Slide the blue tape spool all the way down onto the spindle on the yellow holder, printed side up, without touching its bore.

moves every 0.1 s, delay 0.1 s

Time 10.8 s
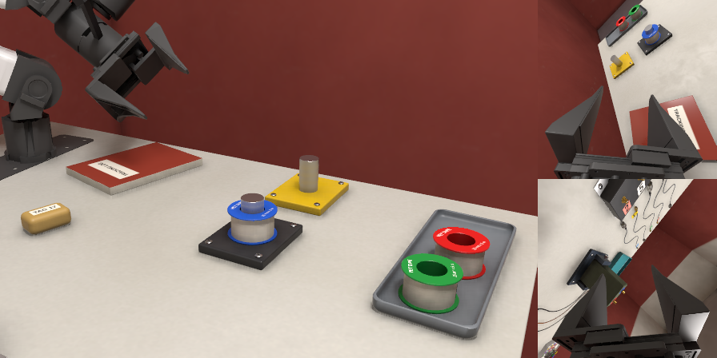C522 R404543273583554485550441564075 L466543419574552456433561458075

hold
L500500499501501500500
L501500498503503499500
L503500496505507498500
L505500493508511498500
L506500490511514497500
L507500487513515496500
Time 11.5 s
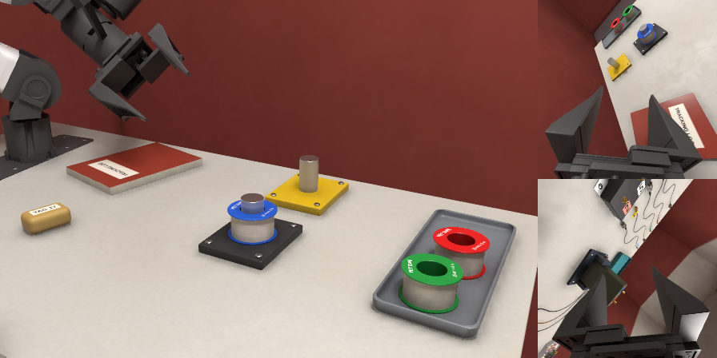C522 R404543273583554485550441564075 L467544418570554453430564468075

L508501487513515496500
L509501488513516496500
L510500488513516496500
L510500486513516496500
L509500486513516496500
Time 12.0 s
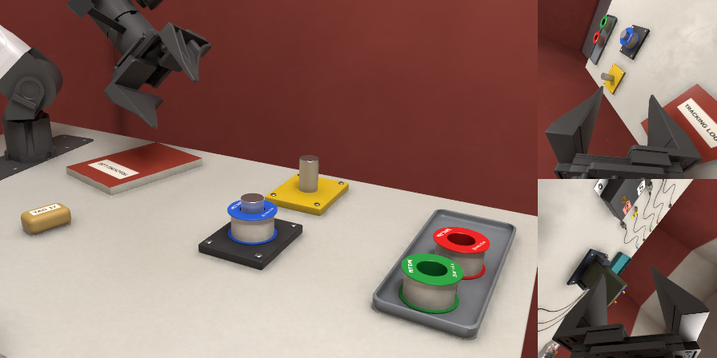C522 R404543273583554485550441564075 L470545411559561447429571502075

L509499486513516495500
L510498486513516495500
L510499486513516496500
L510499485513516497500
L510499484514516497500
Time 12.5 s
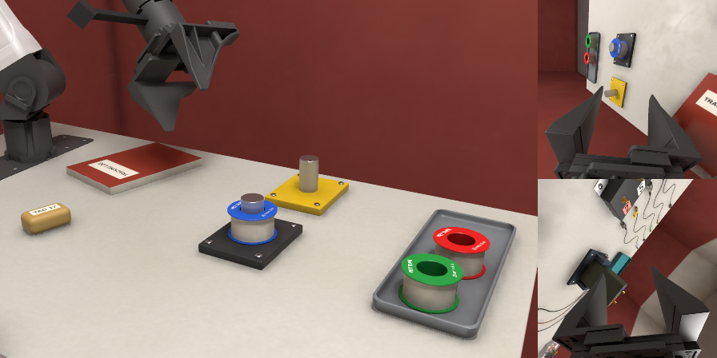C522 R404543273583554485550441564075 L474545404548570447439570536075

L510499484513516496500
L509499484513516496500
L508500484513516497500
L508501484513516497500
L508501484513516497500
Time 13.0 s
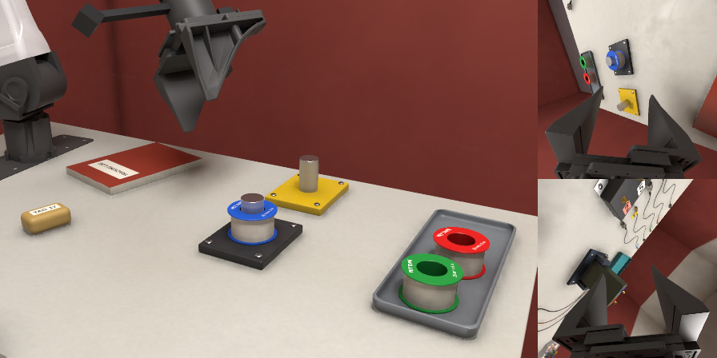C522 R404543273583554485550441564075 L478544396537579451456561566075

L509502483513516497500
L509502483513516497500
L510503485513516497500
L510503486513516497500
L510503485513516496500
